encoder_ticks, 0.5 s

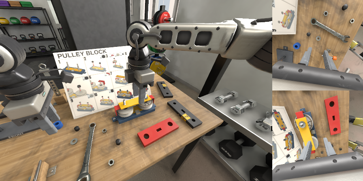R joints 110 16 -95 90 -71 90 -42, 424 -11 138, -1 0 -100, -91 -42 1, 38. L joints 123 69 -106 131 108 -93 -4, 314 249 123, 0 0 -100, -91 -42 0, 38. Torso joints 230. Base. Head 0 36. Camera 128 -1 379, 81 0 -58, -1 -100 0
3296,2225,962,3071,1245,3071,1576,38,3450,2828,836,3540,3281,987,2001,38,230,0,0,2048,2044,2454

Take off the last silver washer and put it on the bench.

3246,2235,915,2940,1201,3049,1428,38,3449,2828,836,3540,3280,987,2001,38,230,0,0,2048,2045,2453
